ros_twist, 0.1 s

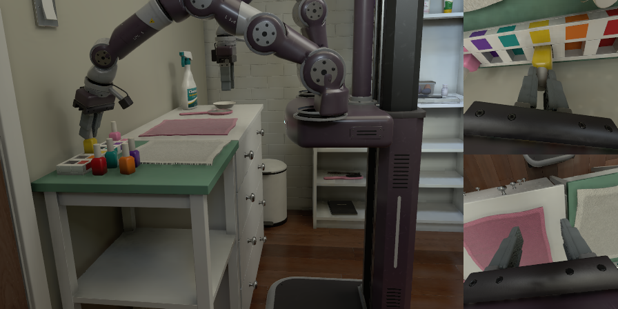R 339 -110 962, 0 0 -100, 0 100 0, 60. L 668 203 879, 40 -16 -90, 36 93 0, 16. Base. Camera 106 1227 1086, 16 -95 -25, -99 -16 -4

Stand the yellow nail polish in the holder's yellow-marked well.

right_twist: {linear: {x: 0.000, y: 0.000, z: 0.000}, angular: {x: 0.00, y: 0.00, z: 0.00}}
right_gripper: {position: 0.060}
left_twist: {linear: {x: -0.004, y: -0.002, z: -0.057}, angular: {x: 0.00, y: 0.00, z: 0.00}}
left_gripper: {position: 0.009}
cmd_vel: {linear: {x: 0.000, y: 0.000}, angular: {z: 0.00}}
